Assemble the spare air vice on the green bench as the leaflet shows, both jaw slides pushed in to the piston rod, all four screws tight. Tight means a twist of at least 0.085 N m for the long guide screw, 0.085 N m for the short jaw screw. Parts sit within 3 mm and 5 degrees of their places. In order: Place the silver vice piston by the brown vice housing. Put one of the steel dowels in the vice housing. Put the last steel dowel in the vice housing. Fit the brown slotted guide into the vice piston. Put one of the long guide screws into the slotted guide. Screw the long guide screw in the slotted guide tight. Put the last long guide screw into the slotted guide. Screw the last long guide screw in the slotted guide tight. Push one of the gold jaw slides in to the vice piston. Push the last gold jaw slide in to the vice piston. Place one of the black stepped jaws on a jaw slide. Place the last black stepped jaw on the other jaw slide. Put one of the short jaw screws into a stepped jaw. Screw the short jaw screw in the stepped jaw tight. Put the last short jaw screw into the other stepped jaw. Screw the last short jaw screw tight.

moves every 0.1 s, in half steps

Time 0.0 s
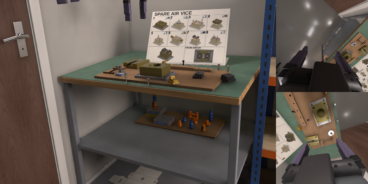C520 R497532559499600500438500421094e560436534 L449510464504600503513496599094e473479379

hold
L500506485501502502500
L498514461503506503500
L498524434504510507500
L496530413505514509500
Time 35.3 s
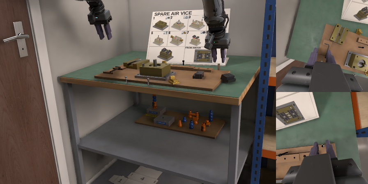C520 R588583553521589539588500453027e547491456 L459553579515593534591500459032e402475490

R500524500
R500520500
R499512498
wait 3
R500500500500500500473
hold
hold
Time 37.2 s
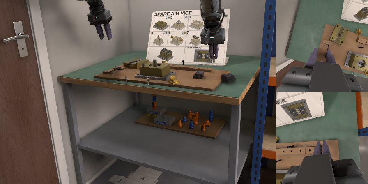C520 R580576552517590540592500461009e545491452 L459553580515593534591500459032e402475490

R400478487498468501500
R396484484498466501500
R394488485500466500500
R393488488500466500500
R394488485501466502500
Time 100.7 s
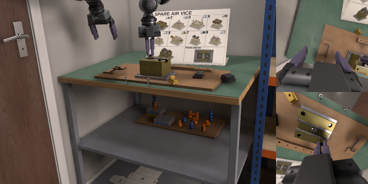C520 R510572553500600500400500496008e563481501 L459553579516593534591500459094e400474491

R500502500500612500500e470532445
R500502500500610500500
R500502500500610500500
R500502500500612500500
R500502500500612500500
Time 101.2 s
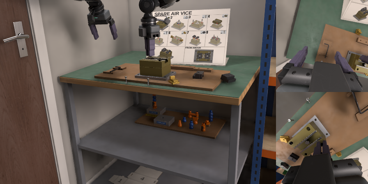C520 R510572553500600501456499590008e555488487 L459553579516593534591500459094e399474491

R500502500500610500500
R500502500500610500500
R500502500500610500500
R500502500498610501500
R500502500498610501500
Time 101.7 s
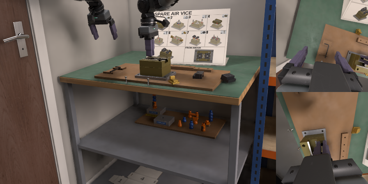C520 R510572553500600500554500584008e547491476 L459553579516593534591500459094e399474491

R500502500500610500500
R500500500500610500500
R500500500500612500500
R500500500500612500500
R500500500500610500500
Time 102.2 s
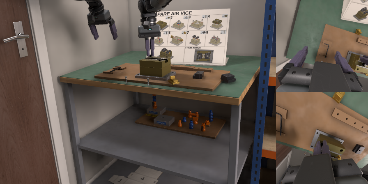C520 R511572553501600500600499496008e539492472 L459553579516593534591500459094e399474491

R500500500500610500500
R500500500500610500500
R500500500500610500500
R500500500502610499500
R500500500500610500500
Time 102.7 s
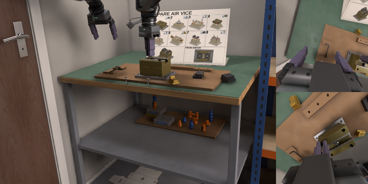C520 R511572553501600500548499412008e530491472 L459553579516593534591500459094e399474491

R502500499500612500500e460490507
R502500499500612500500e479494503
R502500499500610500500e493498500
R502500499500608500500e499500498
R502500499500610500500e502500499
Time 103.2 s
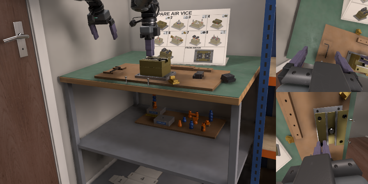C520 R511572553500600499448499414008e524490473 L459553579515593534591500459094e400474491

R502500499500610500500e502500499
R502500499499610498500e500502500
R502500499499602498500e500502500
R502500499500562500500
R502500499500522500500
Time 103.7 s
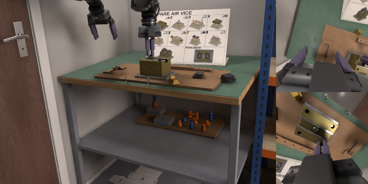C520 R511572553499600500401499484008e523490472 L459553579516593534591500459094e399474491

hold
hold
R502500499499498498510
R502500499499500498508
hold
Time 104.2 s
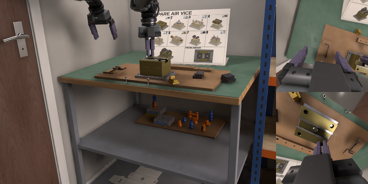C520 R511572553500600500401500488008e523490473 L459553579515593534591500459094e399474491

hold
hold
hold
R498500501500474500500
R498500501500430500500
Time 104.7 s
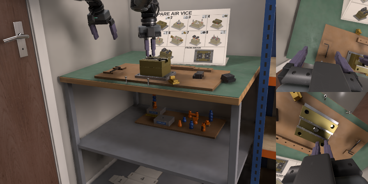C520 R510572553500600499402500481016e524490473 L459553579515593534591500459094e399474491

R501498502500402500500e548508488
R502500499501392502500
R501500497501390502500
R498500501499392503500
R500500500498392501500
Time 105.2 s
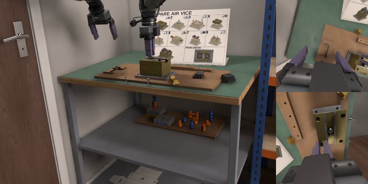C520 R511572553500600500462500407016e536492471 L459553579516593534591500459094e400474491

R500500500500392500500
R500500500501392502500
R500500500499392503500
R501500502498392501500e530498520
R500500500500392500500
